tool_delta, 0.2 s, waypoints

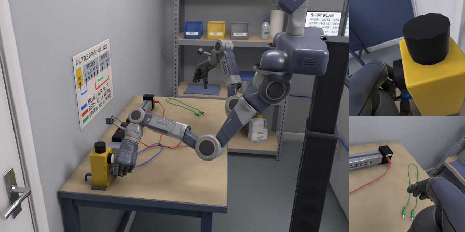R 130 497 1648, -19 98 -8, -41 0 91, 96, tips 15 -12 123, 21 106 124, 4 106 125, -13 107 122, -28 104 102. L -223 691 1088, -35 94 0, -1 0 100, 0, tips 14 -38 105, 18 -59 108, 7 -45 63, -10 -43 56, -22 -41 51. Base. Camera 725, 0 38 92, 100 0 0

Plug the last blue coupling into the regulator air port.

R502501501500500500500 L512503503500501499500t508476481i506526481m500501501r500501500l500500500 B500500500
